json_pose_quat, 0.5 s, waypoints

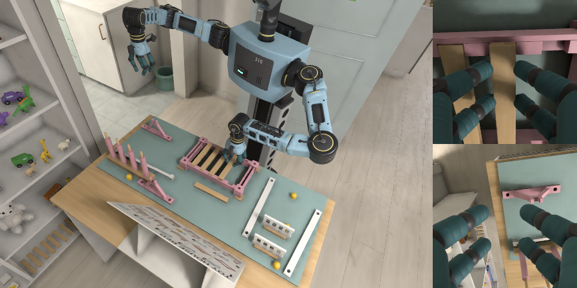R 423 -355 318, 1 0 -100, -15 99 0, 27, tips 19 -22 131, 19 21 131, -19 21 131, -19 -22 131. L 333 136 60, 0 -1 -100, -22 98 -1, 16, tips 19 15 130, 19 -17 131, -19 -16 131, -19 16 130. Base. Camera 927 570 961, -50 -45 -74, -71 70 5
{"right": {"position": [0.423, -0.355, 0.318], "rotation": [0.003, -0.075, 0.997, 0.001], "gripper": 0.027, "thumb": [0.019, -0.022, 0.131], "index": [0.019, 0.021, 0.131], "middle": [-0.019, 0.021, 0.131], "ring": [-0.019, -0.022, 0.131]}, "left": {"position": [0.333, 0.136, 0.060], "rotation": [0.001, -0.110, 0.994, -0.005], "gripper": 0.016, "thumb": [0.019, 0.015, 0.130], "index": [0.019, -0.017, 0.131], "middle": [-0.019, -0.016, 0.131], "ring": [-0.019, 0.016, 0.130]}, "base": [0.000, 0.000, 0.000]}

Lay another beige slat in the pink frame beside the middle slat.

{"right": {"thumb": [0.019, -0.021, 0.130], "ring": [-0.019, -0.022, 0.130]}, "left": {"position": [0.333, 0.136, 0.053], "gripper": 0.001, "thumb": [0.019, -0.002, 0.123], "index": [0.019, 0.011, 0.117], "middle": [-0.019, 0.011, 0.117], "ring": [-0.019, -0.007, 0.120]}}
